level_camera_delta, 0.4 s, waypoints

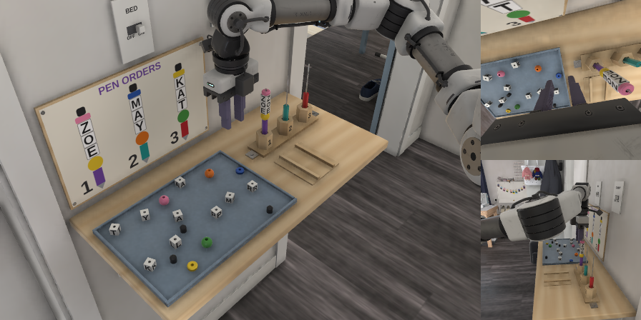R -19 543 773, 1 100 0, 67 -1 74, 29. Camera 670, 0 65 76, 100 1 0

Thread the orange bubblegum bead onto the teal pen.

R448576455500504501500
